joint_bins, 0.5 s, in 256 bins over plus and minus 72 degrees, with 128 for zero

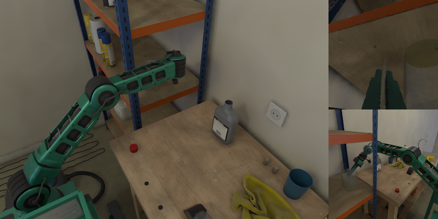R joints 81 48 -13 49 -66 38 2, 553 -845 142, 59 -25 -76, 43 90 4, 9. Camera -424 -280 924, 65 -35 -68, -50 -87 -2

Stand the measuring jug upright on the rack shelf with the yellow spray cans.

128 128 128 128 128 128 128 49
